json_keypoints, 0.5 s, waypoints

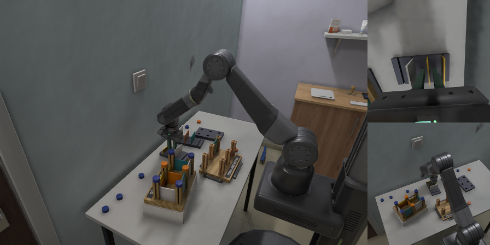R 642 -36 38, 0 0 -100, 100 -7 0, 20. Base. Camera 121 838 747, 41 -78 -47, -89 -46 1
{"arm": {"points": [642.1, -35.6, 157.5, 622.1, -34.3, 37.5, 661.7, -36.9, 37.5]}, "base": [0.0, 0.0, 0.000]}

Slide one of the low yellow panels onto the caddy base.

{"arm": {"points": [642.4, -35.5, 157.6, 627.1, -34.6, 37.7, 656.7, -36.6, 37.6]}}
